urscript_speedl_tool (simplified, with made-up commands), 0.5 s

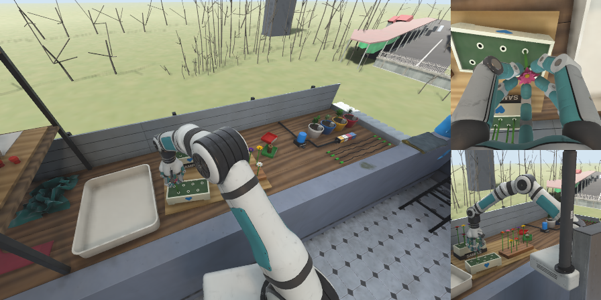R -252 691 544, -3 100 0, -80 -2 60, 26, tips 0 -19 145, 24 -8 145, 13 19 146, -12 17 147, -20 -7 146. Base. Camera 865, 0 67 75, 100 0 0

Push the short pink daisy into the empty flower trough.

speedl(in_tool([0.001, 0.003, -0.011, -0.01, 0.00, 0.00]), a=5)
rq_move(206)
set_thumb([0.000, -0.015, 0.004])
set_index([0.027, -0.007, 0.009])
set_middle([0.016, 0.018, 0.010])
set_ring([-0.016, 0.025, 0.012])
set_little([-0.029, -0.012, 0.013])
set_base([0.000, 0.000, 0.000])
